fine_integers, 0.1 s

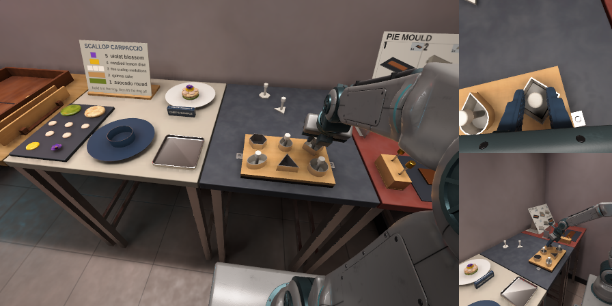R 492 -52 63, 50 -8 -86, -17 -99 -1, 27. Base. Camera 3 160 486, 68 8 -72, 12 -99 0
49242,-5197,6321,29862,-2532,8122,2698,0,0,0

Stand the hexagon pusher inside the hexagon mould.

49246,-5190,6615,29862,-2516,8093,2697,-3,4,-4
